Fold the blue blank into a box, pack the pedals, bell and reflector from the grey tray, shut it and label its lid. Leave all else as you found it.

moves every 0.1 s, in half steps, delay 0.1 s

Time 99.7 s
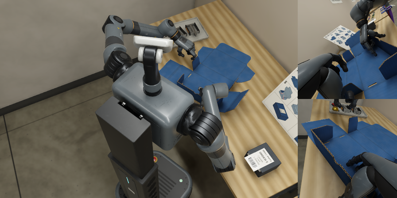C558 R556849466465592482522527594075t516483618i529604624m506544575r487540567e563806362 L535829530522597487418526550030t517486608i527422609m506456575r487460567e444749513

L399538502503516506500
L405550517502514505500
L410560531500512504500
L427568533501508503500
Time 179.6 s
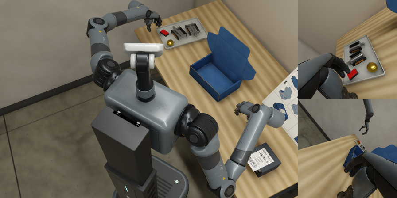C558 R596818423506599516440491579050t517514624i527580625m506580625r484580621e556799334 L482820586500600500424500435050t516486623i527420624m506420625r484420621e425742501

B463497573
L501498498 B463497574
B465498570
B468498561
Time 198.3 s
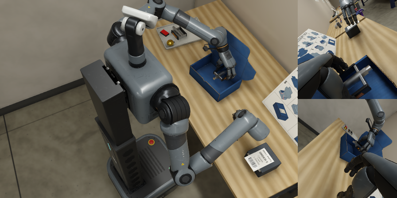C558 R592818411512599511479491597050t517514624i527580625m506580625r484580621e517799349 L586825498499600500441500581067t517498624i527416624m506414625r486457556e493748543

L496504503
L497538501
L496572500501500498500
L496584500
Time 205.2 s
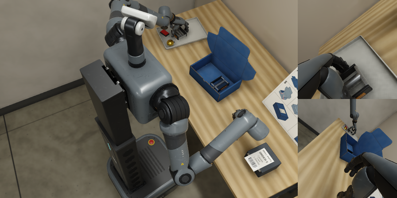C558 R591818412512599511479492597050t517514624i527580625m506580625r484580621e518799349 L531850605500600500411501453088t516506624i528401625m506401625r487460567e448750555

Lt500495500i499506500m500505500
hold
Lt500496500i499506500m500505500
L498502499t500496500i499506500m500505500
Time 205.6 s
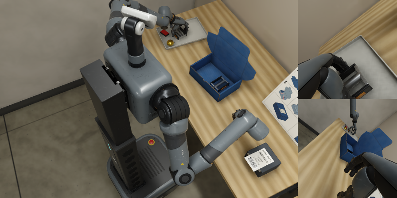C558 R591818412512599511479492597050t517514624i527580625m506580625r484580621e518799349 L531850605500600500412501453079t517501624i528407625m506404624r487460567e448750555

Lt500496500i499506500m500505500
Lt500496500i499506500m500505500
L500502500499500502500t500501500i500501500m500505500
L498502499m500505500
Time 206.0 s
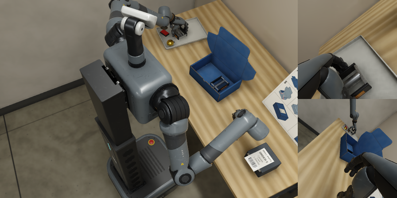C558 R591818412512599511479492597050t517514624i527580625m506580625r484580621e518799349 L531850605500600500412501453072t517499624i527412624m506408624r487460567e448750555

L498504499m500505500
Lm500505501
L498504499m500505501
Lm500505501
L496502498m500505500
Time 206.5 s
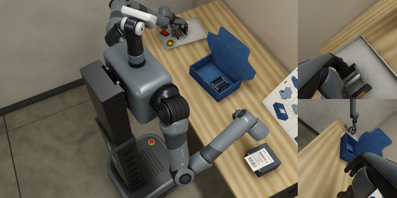C558 R591818412512599511479491597050t517514624i527580625m506580625r484580621e518799349 L531850605500600500412500453071t517500624i527412624m506413625r487460567e448750555

L496488498m500505500
L498468499t500496500i500503500m500501499
L502442501t500488501i500506500m500503499r500500498
L503426499t501480501i499509500m500506499r500500497
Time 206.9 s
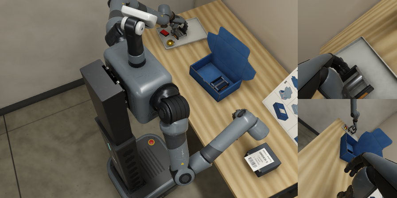C558 R591818412512599511479492597050t517514624i527580625m506580625r484580621e518799349 L530846605500600500412500453070t517500624i527413624m506415624r487460567e447748555

L501420498t501480500i499510500m500509499
L501424498t501485498i499509499m500510499r500500497
L500454500t499506499i500503500m500502501r500500503
L500486500t499505499i500504500m500503501r500500503
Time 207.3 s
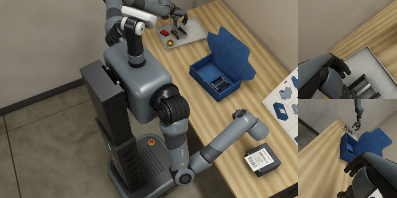C558 R591818412512599511479492597050t517514624i527580625m506580625r484580621e518799349 L530829605500600500412500453037t518478623i526425624m506425623r487460563e442738555

Lt499500500m500503501
L500500500t500496500i500504500
Lt500495500i500504500m500504500
L500498500t500496500i500504500m500504500
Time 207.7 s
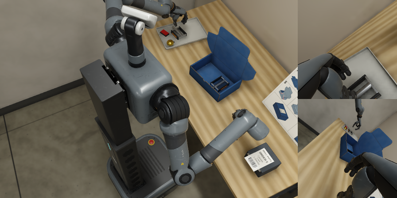C558 R591818412512599511479492597050t517514624i527580625m506580625r484580621e518799349 L530829605500600500412500453037t517481623i526428624m506428624r487460566e441737555

L503498499t500496500i500504500m500504500
Lt500496500i500504500m500504500
Lt500496500i500504500m500504500
Lt500496500i500504500m500504500
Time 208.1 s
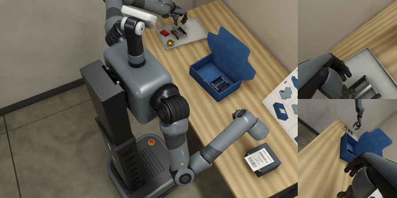C558 R591818412512599511479492597050t517514624i527580625m506580625r484580621e518799349 L531829605500600500412500453028t517477623i525433624m506433624r487460566e442737555

Lt500496500i500504500m500504500
Lt500496500i500504500m500504500
Lt500496500i500504500m500504500
Lt500496500i500504500m500504500
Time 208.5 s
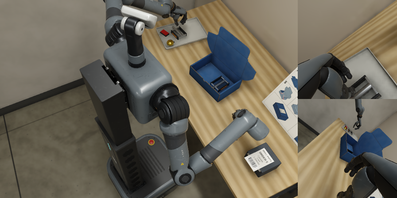C558 R591818412512599511479492597050t517514624i527580625m506580625r484580621e518799349 L531829605500600500412500453018t517472623i525438624m506437624r487460566e442737555

Lt500496500i500504500m500505500
Lt500496500i500504500m500505500
Lt500496500i500504500m500505500
Lt500496500i500504500m500505500
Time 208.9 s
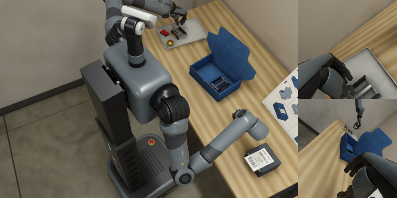C558 R591818412512599511479492597050t517514624i527580625m506580625r484580621e518799349 L531829605500600500412500453009t517468623i524442624m506443624r487460566e442737555

Lt500496500i500505500m500505500
Lt500499500i500501500m500499500
L500504500t500506500i501490500m500489500
L500510500500498500500t500513500i501485500m500482500
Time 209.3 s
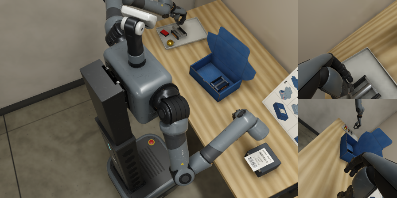C558 R591818412512599511479492597050t517514624i527580625m506580625r484580621e518799349 L531829605500600500412500453002t517464623i524446625m506446624r487460566e442737555

L501514498t500517500i502483500m500480500
L501514498500498500500t500519500i502480500m500481500
L498514499t500519500i502480500m500482500
L497514501500498500500t500519500i502480500m500482500
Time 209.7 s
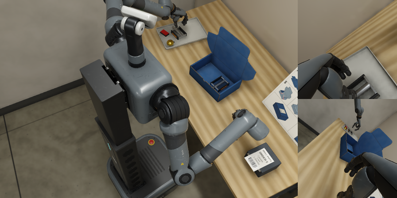C558 R591818412512599511479492597050t517514624i527580625m506580625r484580621e518799349 L531832604500600500412500452043t517483624i526424625m506423625r487460566e442739555

L497516501t500519500i502482500m500482500
L500514500500498500500i501487500m500486500
L500514500500498500500m500492500
L500514500501496498500
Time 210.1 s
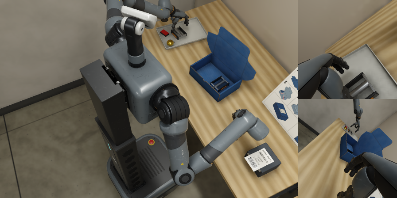C558 R591818412512599511479492597050t517514624i527580625m506580625r484580621e518799349 L531835605500600500413500451085t517504624i528403625m506402625r487460566e443741555

L498516499
L498516499500498500500
L497518501
L498520499500498500500
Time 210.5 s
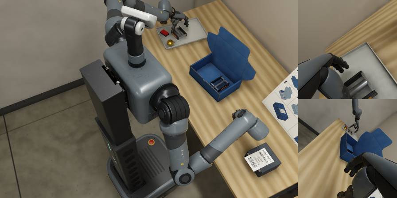C558 R591818412512599511479492597050t517514624i527580625m506580625r484580621e518799349 L530838605500600500414500449088t517505624i528401625m506401625r487460566e443743555

L500528500
L500536500
L500542500
L500540500
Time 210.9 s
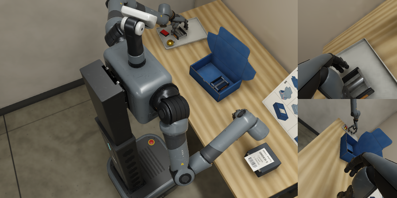C558 R591818412512599511479492597050t517514624i527580625m506580625r484580621e518799349 L530845604500600500414500449088t517505624i528401625m506401625r487460566e444748555

L500530500
L500512500
hold
hold
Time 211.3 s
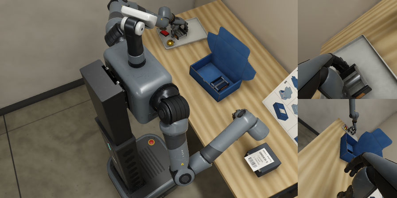C558 R591818412512599511479491597050t517514624i527580625m506580625r484580621e518799349 L530850605500600500414501449088t517505624i528401625m506401625r487460566e446752554

Lt500499500i500501500m500501500
Lt500495500i500505500m500505500
Lm500505500
Lt500496500i500504500m500505500
Lt500496500i500504500m500506501
Lt500496500i500504500
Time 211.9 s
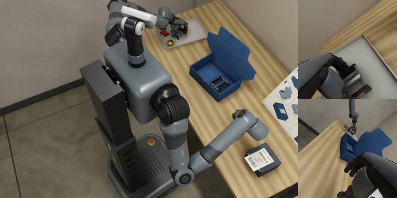C558 R591818412512599511479492597050t517514624i527580625m506580625r484580621e518799349 L530850605501600500414501449079t517500624i528407625m506404624r487460566e446752554

Lt500496500i500504500m500506500
L498504499t500496500i500504500m500505500
Lt500496500i500505500m500505500
Lt500501500i500499500m500505500
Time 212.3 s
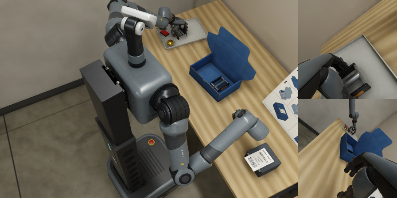C558 R591818412512599511479492597050t517514624i527580625m506580625r484580621e518799349 L530850605501600500414501449071t517497624i527411625m506408624r487460566e446752554

Li500499500m500505500
Lm500505500
Lm500505500
Lt500499500i500501500m500501500
Lt500489500i500505500m500505500r500500499
Lt501479500i499510501m500509500r500500497
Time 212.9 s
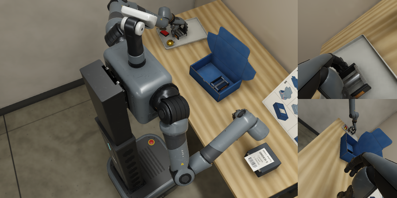C558 R591818412512599511479492597050t517514624i527580625m506580625r484580621e518799349 L530850605501600500414501449071t517498624i527410625m506411624r487460566e446752554

Lt501475499i499512500m500512499
Lm500513499r500500497
Lt501476498i499513499m500514498r500500497
L498504499
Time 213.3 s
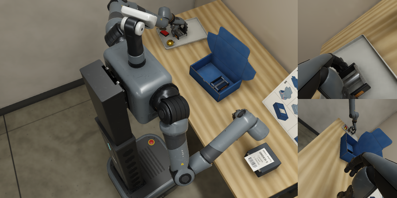C558 R591818412512599511479492597050t517514624i527580625m506580625r484580621e518799349 L530850605501600500414501449067t516495624i527412625m506412624r487460563e446752554

Lt502476498r500500497
Lr500500497
L498504499
Li499512500r500499497
hold
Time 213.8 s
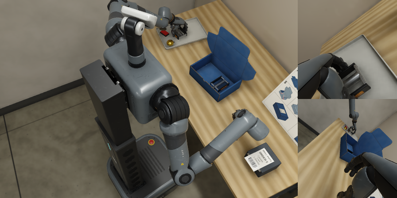C558 R591818412512599511479492597050t517514624i527580625m506580625r484580621e518799349 L530850605501600500414501449066t516495624i527412625m506412624r487460559e446752554

L498506499
Lr500499499
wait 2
L498490499
L498472499
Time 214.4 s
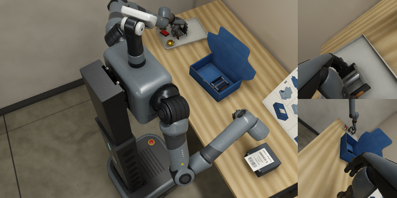C558 R591818412512599511479491597050t517514624i527580625m506580625r484580621e518799349 L530850605500600500414501449066t516495624i527412625m506412624r487458557e446752554

L502446501499500502500
L500428500
L500416500
L501418498e483444502
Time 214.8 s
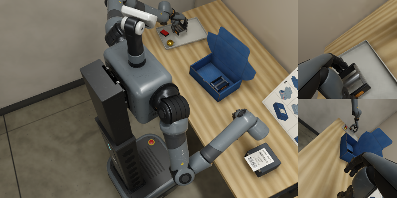C558 R591818412512599511479492597050t517514624i527580625m506580625r484580621e518799349 L530838605499600500414499448066t516495624i527412625m506412624r487458557e443745555

L501446498
hold
hold
hold
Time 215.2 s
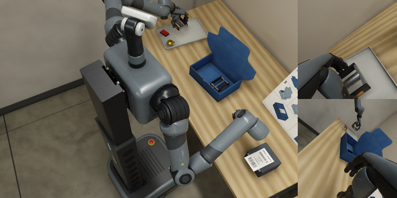C558 R591818412512599511479492597050t517514624i527580625m506580625r484580621e518800349 L530829604499600500414499448066t516495624i527412625m506412624r487458557e441738555

hold
L512492470500516500500t503476498m500513499r500499500
L521486441501530498500
L524482426501536498500
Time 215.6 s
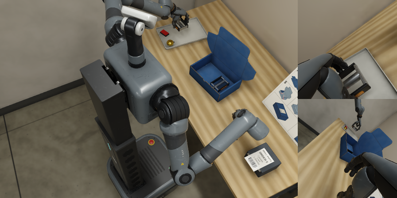C558 R591818412512599511479492597050t517514624i527580625m506580625r484580621e518800349 L532828600500600499411499455066t517495624i527412625m506412624r486457556e441737555

L522484426500536500500
L524486426500536500500
L524488426500536500500
L521488427500536500500
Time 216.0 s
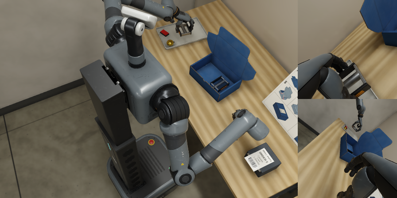C558 R591818412512599511479492597050t517514624i527580625m506580625r484580621e518800349 L536826585500600500402500480066t518495624i527412625m506413625r486457557e440734555

L521488427500536500500
L518490428498536499500e512494502
L518492428498536499500e512496502
L516496429500536500500e512500502
